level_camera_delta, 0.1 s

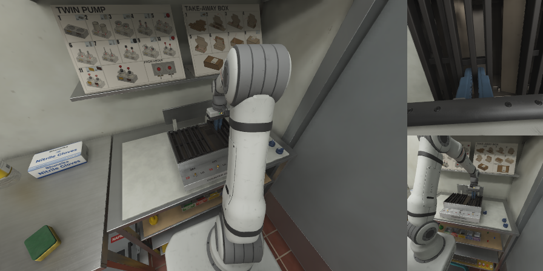R 74 490 586, 0 100 0, -92 0 -38, 9. Base. Camera 1542, 0 68 73, 100 0 0

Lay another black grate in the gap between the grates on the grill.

R501510500499500500491 B500500500
